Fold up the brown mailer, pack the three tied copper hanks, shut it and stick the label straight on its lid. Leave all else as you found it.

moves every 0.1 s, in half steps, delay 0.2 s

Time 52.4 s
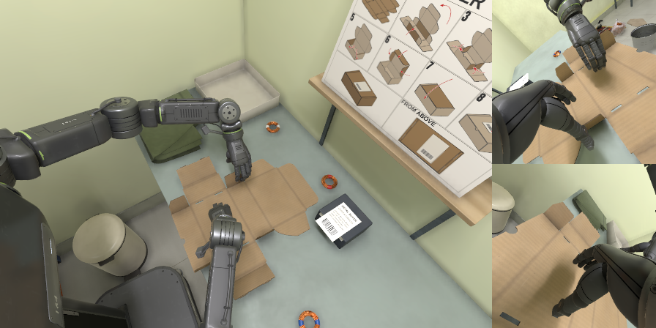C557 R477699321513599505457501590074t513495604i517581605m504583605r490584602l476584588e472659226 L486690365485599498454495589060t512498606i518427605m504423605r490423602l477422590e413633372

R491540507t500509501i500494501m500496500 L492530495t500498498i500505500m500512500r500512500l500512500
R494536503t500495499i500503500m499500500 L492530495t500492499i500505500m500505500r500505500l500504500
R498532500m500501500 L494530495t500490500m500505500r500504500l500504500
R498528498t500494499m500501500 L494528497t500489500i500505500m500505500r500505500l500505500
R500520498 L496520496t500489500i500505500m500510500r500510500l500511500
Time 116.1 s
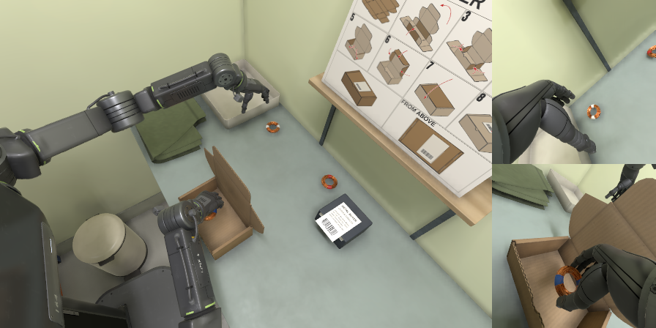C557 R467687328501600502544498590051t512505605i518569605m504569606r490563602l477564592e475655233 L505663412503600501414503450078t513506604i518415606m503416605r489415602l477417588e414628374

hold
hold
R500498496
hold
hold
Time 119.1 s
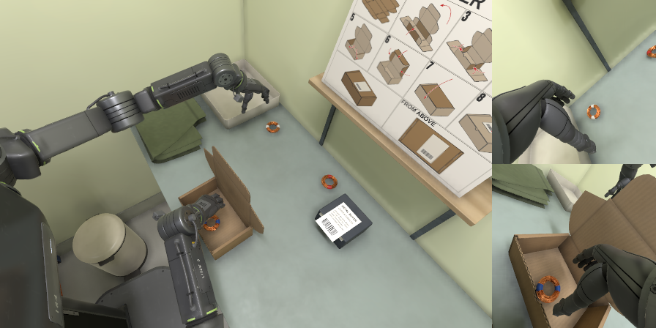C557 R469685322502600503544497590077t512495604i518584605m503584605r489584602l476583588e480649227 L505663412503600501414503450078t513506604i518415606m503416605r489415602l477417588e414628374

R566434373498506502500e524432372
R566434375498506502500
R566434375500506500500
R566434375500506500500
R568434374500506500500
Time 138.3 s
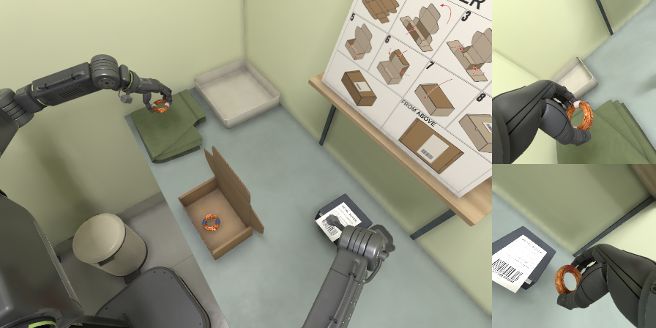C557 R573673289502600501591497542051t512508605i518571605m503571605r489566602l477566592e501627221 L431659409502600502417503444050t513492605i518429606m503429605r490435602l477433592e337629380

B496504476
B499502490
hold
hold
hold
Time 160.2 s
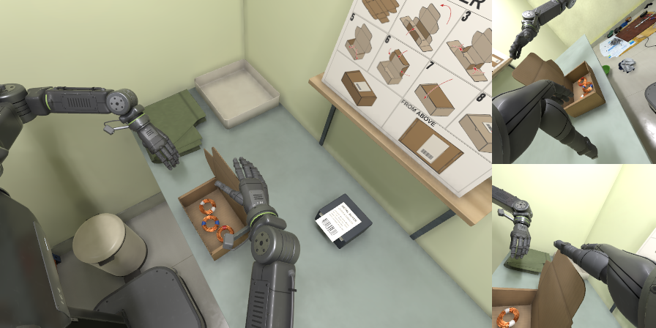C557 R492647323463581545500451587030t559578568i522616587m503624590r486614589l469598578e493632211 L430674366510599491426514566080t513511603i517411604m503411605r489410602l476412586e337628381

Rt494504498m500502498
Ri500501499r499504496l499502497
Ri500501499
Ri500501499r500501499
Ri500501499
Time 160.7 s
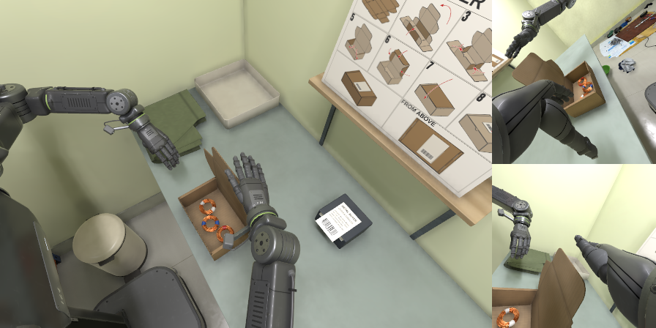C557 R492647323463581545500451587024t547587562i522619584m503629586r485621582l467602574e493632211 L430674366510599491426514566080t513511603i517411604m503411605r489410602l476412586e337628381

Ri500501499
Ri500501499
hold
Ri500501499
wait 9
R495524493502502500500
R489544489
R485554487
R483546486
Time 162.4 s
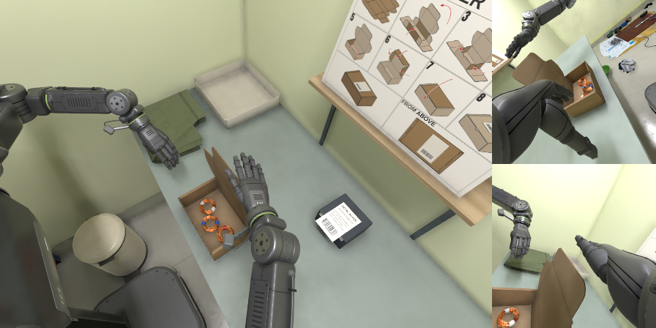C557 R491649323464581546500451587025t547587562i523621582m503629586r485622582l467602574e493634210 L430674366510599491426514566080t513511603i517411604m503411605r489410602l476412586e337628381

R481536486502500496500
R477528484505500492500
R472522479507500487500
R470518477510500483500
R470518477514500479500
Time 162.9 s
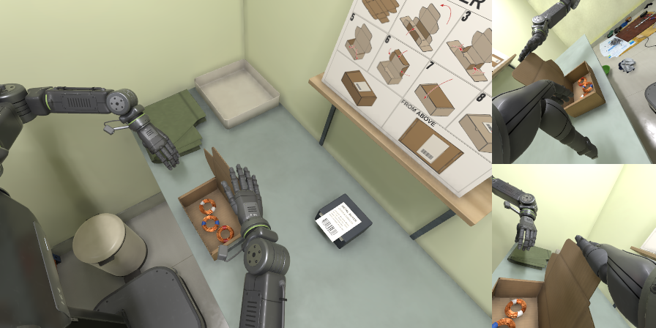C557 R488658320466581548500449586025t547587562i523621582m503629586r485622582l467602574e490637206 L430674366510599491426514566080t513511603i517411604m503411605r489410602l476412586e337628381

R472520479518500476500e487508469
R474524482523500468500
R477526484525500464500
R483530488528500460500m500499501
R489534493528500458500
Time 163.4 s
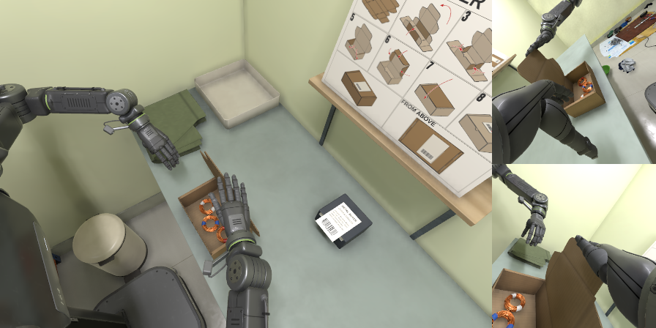C557 R482661316481579558489440579025t547587562i523621582m503629585r485623580l467602574e487639199 L430674366510599491426514566080t513511603i517411604m503411605r489410602l476412586e337628381

R494540497526500460500r499498502
R500548500526500462500m500499502r499498503
R506556505523500466500
R511564507519500470500m501497504
R515568511514502475500m501495506
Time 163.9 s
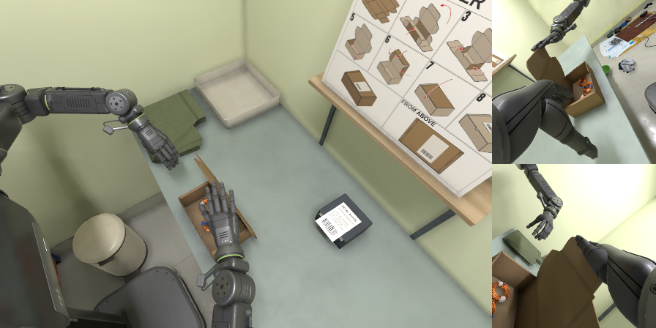C557 R481666315504568573469431565027t547587563i523621582m503632582r484626575l467602573e476653196 L430673366511599491426514566080t513511603i517411604m503411605r489410602l476412586e337628381

R517560512512502479500r501495507
R519552512514500477500r501494507
R521544514516500473500m500498502
R526538518521500470500m499500500r500495505l501501498
R532536521523502468500m500501499l501501498
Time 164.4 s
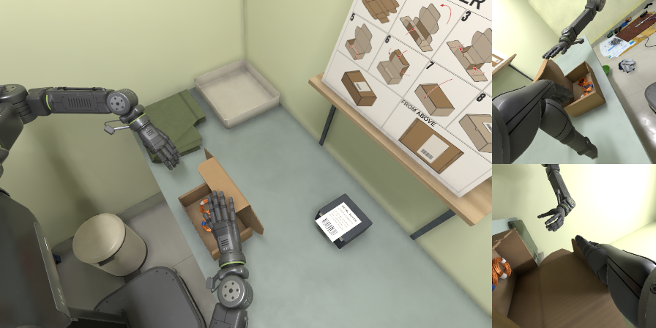C557 R485678318516557581456431557024t547587563i523621582m504628587r486620584l466602573e463668202 L430674366510599491426514566080t513511603i517411604m503411605r489410602l476412586e337628381

R536532523523502466500m500502498l501501497e460538563
R534530523523502466500r499501499e468528561
R525520516516502475500r499502498l500502497
Rr499502498l500501497
Rr500503497l499501497
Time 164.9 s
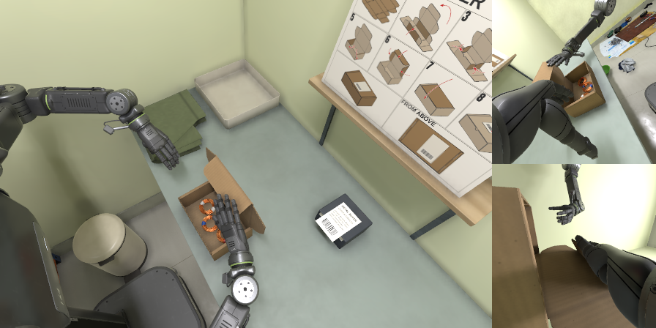C557 R492684323527537589439435546025t547587563i523621582m504629585r485618586l467603572e454676213 L430674366510599491426514566080t513511603i517411604m503411605r489410602l476412586e337628381

R500502500l499501496
Rr500502498l499502495
Rl500502495
Rl500499501
Rr501499501l500499503
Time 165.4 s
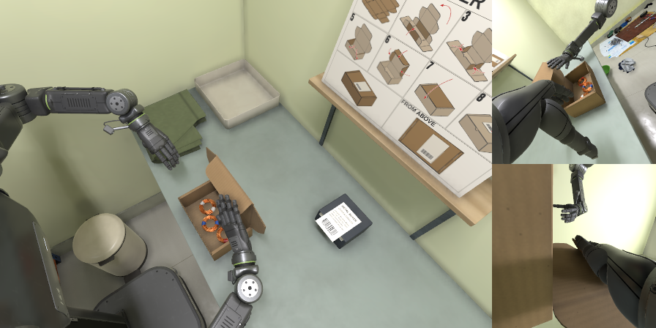C557 R493685323529535589437436545025t547587563i523621582m504629585r485622581l466604568e454676214 L430674366510599491426514566080t513511603i517411604m503411605r489410602l476412586e337628381

R493492493500500502500r501499500
R474474480495500508500r501499500l501499503
R459458464491500511500
R454446450483500512500
R468444435475500510500l500499500
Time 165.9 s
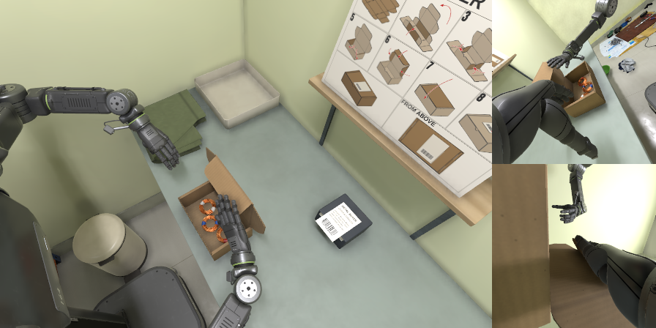C557 R491683322528537589439436546025t547587563i523621582m504629585r485621581l466604571e454675209 L430674366510599491426514566080t513511603i517411604m503411605r489410602l476412586e337628381

R494446415461500506500l499501499e591390384
R517448401450502501500
R532450392444502499500l500501498
R538452389442504499500l500501498
R538452389440504499500
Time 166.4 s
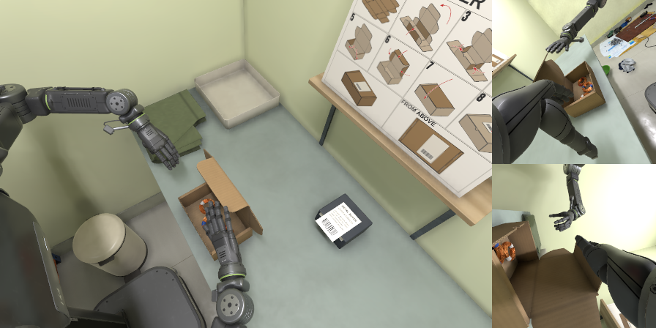C557 R488673306527559576443447562025t547587563i523621582m504629585r486621581l466604571e471651186 L430674366510599491426514566080t513511603i517411604m503411605r489410602l476412586e337628381

R533458403446504497500l500501499
R522474434464502499500
hold
Rl500502498
R500498498498500500500
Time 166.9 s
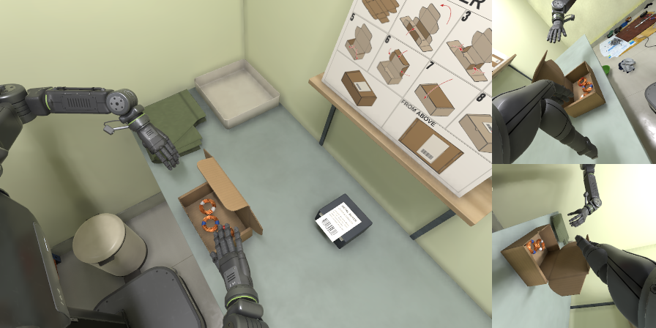C557 R494665285529582549444473578025t547587563i523621582m504629585r486621581l467604571e477628176 L430674366510599491426514566080t513511603i517411604m503411605r489410602l476412586e337628381

hold
hold
hold
hold
hold
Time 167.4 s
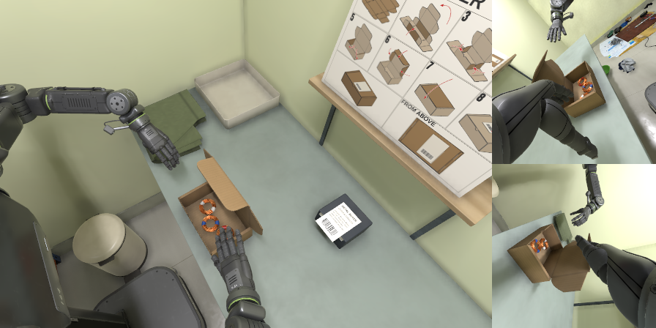C557 R494665285529583548444474579025t547587563i523621582m504629585r486621581l467604571e477628176 L430674366510599491426514566080t513511603i517411604m503411605r489410602l476412586e337628381

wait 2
Rt507495503i499497504m500498502r500500501
Rt519475516i498488512m500492508r500496505l500499500
Rt513450531i497481516m499480515r502490510l502496505
Rt487429538i496474517m499468516r503478516l505492509
Rt455426527i497481511m500470511r503479513l507490509
Rt453448512i498487506m500481505r502486508l507489509
Rt471471500r501488505
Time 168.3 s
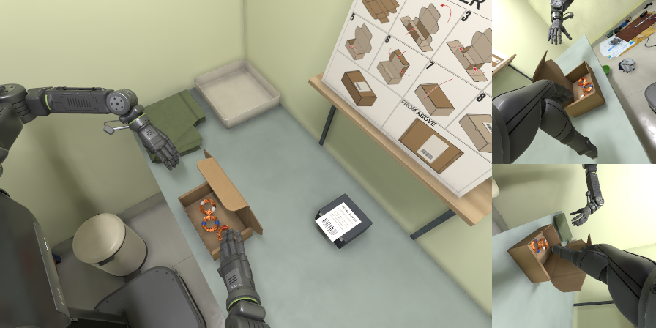C557 R494665285529583548444474579057t555530599i519597600m503603603r488606595l470598577e477628176 L430674366510599491426514566080t513511603i517411604m503411605r489410602l476412586e337628381

hold
Rt494495498m500499500l501498502
Rl501498501
Rl501499501
Rt499500500
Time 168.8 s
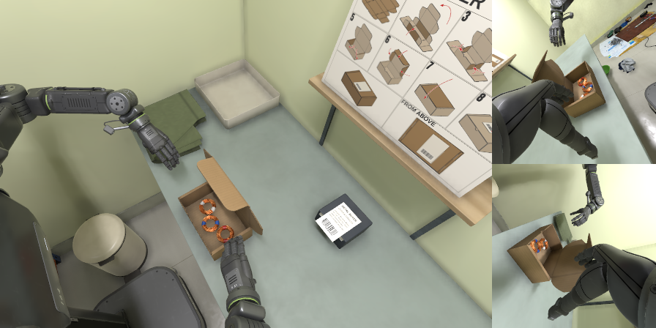C557 R494665285529583548444474579081t515490603i517589604m503590605r489591602l476589585e477628176 L430674366510599491426514566080t513511603i517411604m503411605r489410602l476412586e337628381

hold
hold
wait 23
R534524497490500495500 L521510532519512486500
R569550494479500492500 L542520566537522469500
R595570495471500487500 L560530592552530459500
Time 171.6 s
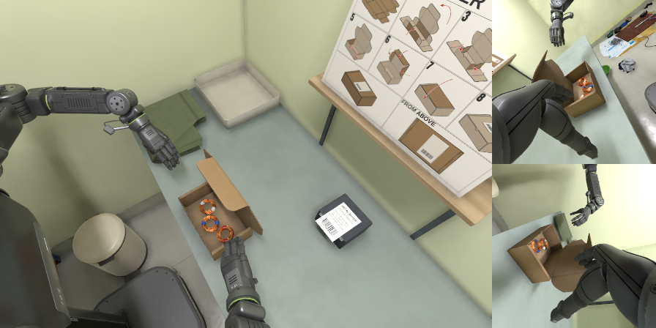C557 R495665285529583548444474579081t513489603i517589604m503590605r489590602l476588586e477629176 L430674366511599491427514567080t513511603i517411604m503411605r489410602l476412586e337629381

R600570501469500487500 L567530599556532457500
R591554518471498487500 L575522585549526466500
R575532537477498488500 L579512563540520480500
R548512551483498488500 L577502533527512492500
R523500554489498491500 L568496508518508500500
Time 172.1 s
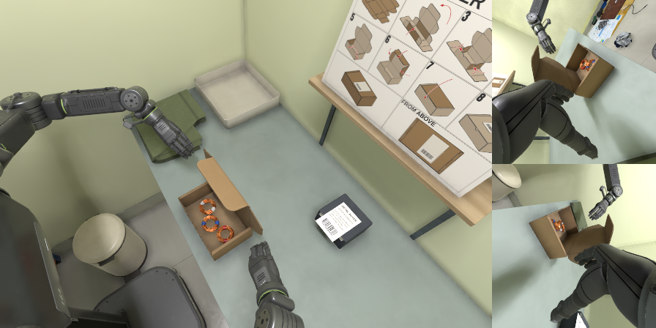C557 R514678285535588532442494581081t513489603i517589604m503590605r489590602l476588586e482638189 L445679385537591518445506583080t513511603i517411604m503411605r489410602l476412586e347637381

R500496542 L545494486
R484496527 L524496474
R475498514 L507496470
R471498507 L497498472
R468500501 L489500471
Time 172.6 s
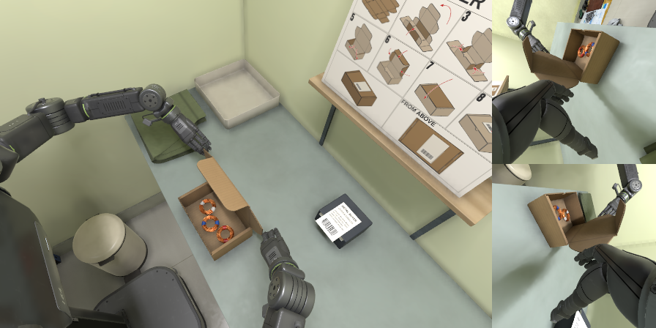C557 R517679294539588526441502581081t513489603i517589604m503590605r489590602l476588586e486641198 L456679385539588526449498586080t513511603i517411604m503411605r489410602l476412586e356640381

R464502497 L485502468498500500500m501495499
R460502494502500502500m501508498e495494484 L481502464498500500500m501491498e478492500
R458504496m501511497 L481504464496498500500m501488497
R456506502504502504500m501513497 L484506458494498497500m501485496
R453506506506502505500m501512497 L488506457492498495500m501487496
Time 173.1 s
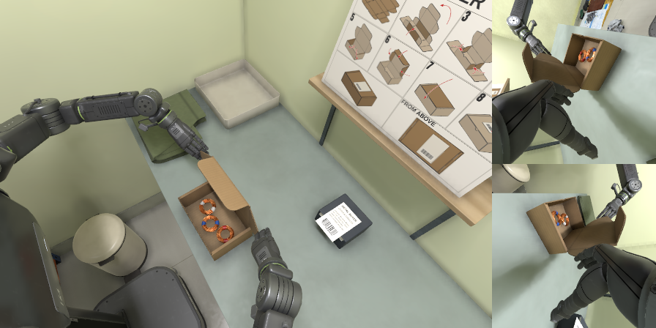C557 R511679294538588528441500581081t513489603i517589604m503582607r489590602l476588586e484640194 L453679380540588525448499586080t513511603i518411604m503418607r489410602l476412586e352639381

R455506510509504507500 L494506453491498493500m500490497
R454506516513504509500 L501506450487496491500
R456508522515508511500 L507506450485492489500m499496499
R457508528517512512500m499501499 L511508451483488488500m500499500
R463508533519514512500m499501500 L518508453483486486500m500500501
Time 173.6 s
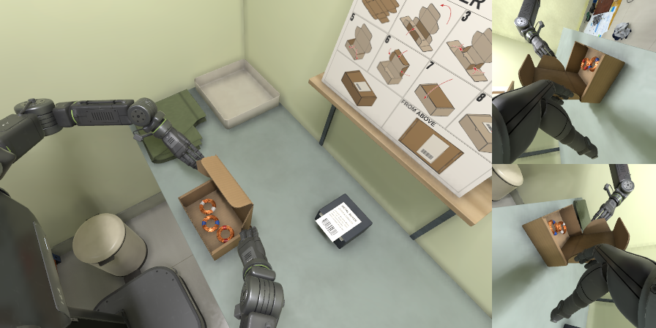C557 R502680296535588533443492582081t513490603i517589604m504594604r489590602l476588586e482642193 L452680371543588520447508584080t513511603i518411604m504405604r489410602l476412586e348641380

R471508533519516510500m499500500 L522508458483484486500
R482504526513512507500m499500500 L517506471489488491500m500501500
R491502513 Lm499501500
Rm499500500 L503500494m499501500
Lm500501500
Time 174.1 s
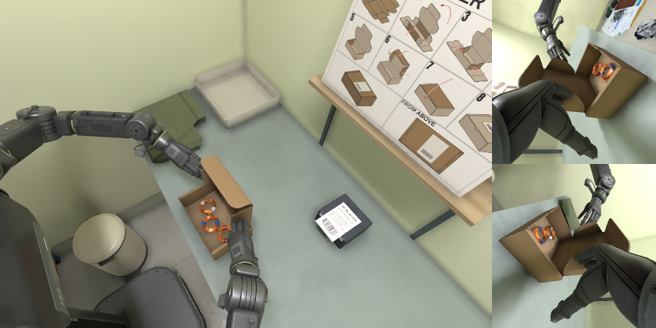C557 R496682303532586540452479585081t513489603i517589604m504591605r489590602l476588586e480647194 L455682362549586515440521577080t513511603i518411604m504408605r489410602l476412586e348645377

hold
L500500498500500500500m500501500
R498500500m500501500 Lm500501501
Rm500500501
hold
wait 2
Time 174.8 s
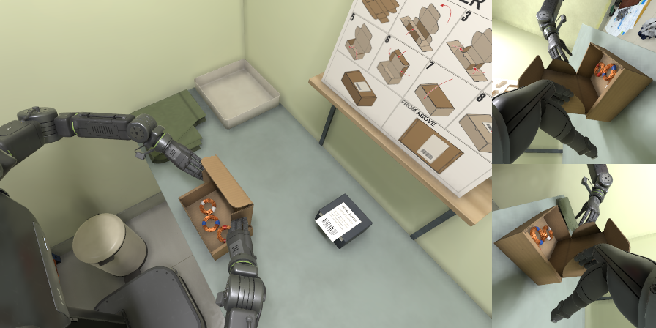C557 R495682303532586540453478585081t513490603i517589604m503590606r489590602l476588586e480647194 L456682362549586514440522577080t513511603i518411604m503411606r489410602l476412586e348645377

Rm500500499
Lm500499499
Rm501501499
Lm500498499
hold
hold
Rm500502500 Lm500497500
hold
hold
Rm500502499
hold
hold
Lm500498499
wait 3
Rm501503500
hold
hold
Rm500502500
hold
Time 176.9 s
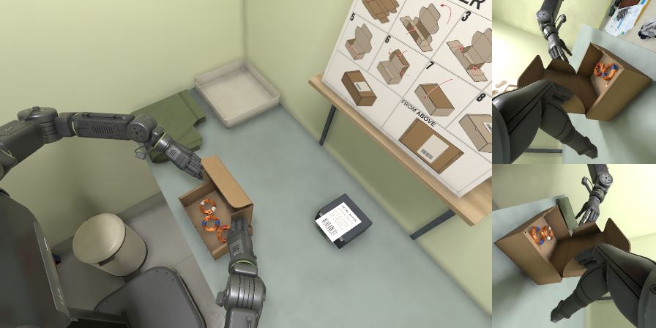C557 R496682303532586540453478585081t513490603i517589604m504590606r489590602l476588586e480647194 L456682362549586514440522577080t513511603i518411604m504411605r489410602l476412586e348645377

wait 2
R495498493500498502500t500504501i500499501m500501499r500499500 L492496497t500496502i500502501m500499500r500501500
R477490468499496508500t500505502i500496502m500499500r500495500l500497502 L461488488494504503500t500494502i500505502m499500500r500505500l500503502
R457480438499492516500t500500501i500499500m500498499r500499500l500499500 L425480481485506507500t500499500i500501500m500501500r500501500l500501500
R448470415498490522500t500497499i500501499m500500499r500502500l500501499 L402472479479510510500t500503499i500498499m500499499r500498500l500499500
R454468409499488528500i500503499m500501500 L399470487473510512500m501499500
R486472416506494545500 L417472512457504510500m500499500
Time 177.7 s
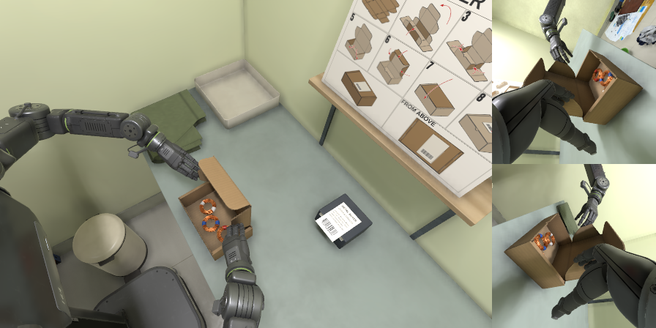C557 R490680295524588541452475584081t513492604i517587605m503588605r489588602l477585587e478642186 L446679360547588507441525577080t513508604i517415605m503411605r489412602l477414587e340639378

R520476432512502561500 L442476541439496508500
R552478461516510564500 L480478560435490508500
R569480492515516558500 L516480566441486507500
R578484529508520543500 L555484561455482506500e560544505
R581488558501522530500 L583488556469478507500
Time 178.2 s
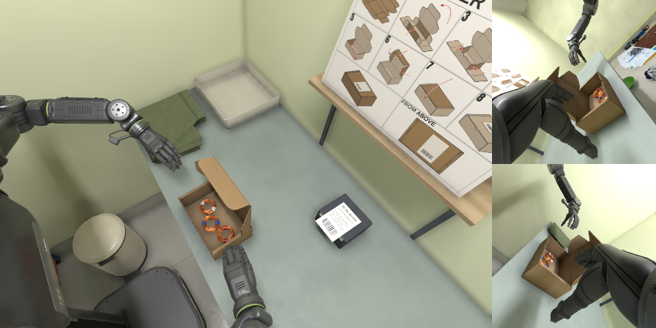C557 R492675283491587548467452581081t513489603i517589604m503590605r489590602l477586587e475637178 L436674366541588475437547562080t513511603i517414605m503410605r489410602l476412586e334636378

R581490578498522522500 L600490551479476510500
R579492582498522518500 L602490546485476511500
R555492559499518512500 L575492531
R527494531 L539494514496490504500
R507496509 L512496503
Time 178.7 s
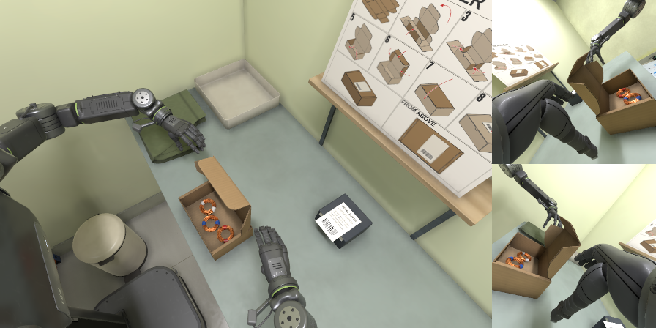C557 R509673297482585550488448584081t513489603i517589604m503589605r489590602l477586587e481645194 L455673377539585465426552543080t513511603i517414605m503410605r489410602l476412586e352643379

hold
hold
hold
hold
hold
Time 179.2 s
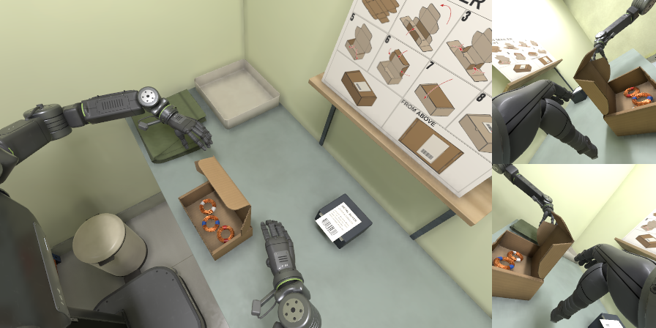C557 R510673298483585551491448585081t513489603i517589604m503589605r489590602l477586587e482645195 L456672377540585465425552541080t513511603i517414605m503410605r489410602l476412586e354644379

L498500500
hold
hold
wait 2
L498498500
hold
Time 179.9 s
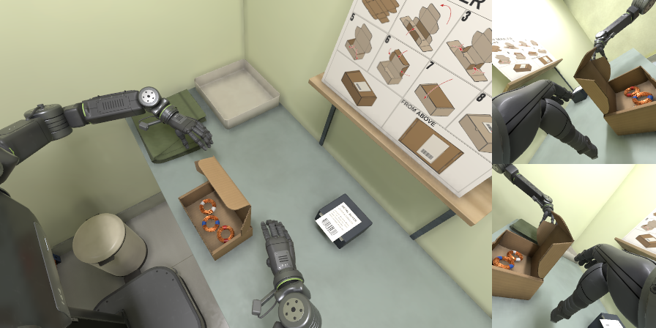C557 R510673298483585551491448585081t513489603i517589604m503589605r489590602l477587586e482645195 L457672377540585465425552541080t513511603i517414605m503410605r489410602l476412586e354644379

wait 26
R494498526498496504500e514498527 L522498484498504502500
R487498549497492510500 L543500470493506505500
R487500557498492524500 L549502466479506510500
R487504549501496538500 L543502470463504513500
R485504537502498548500 L531502473453502514500
R481504532503500555500 L525504472448500515500
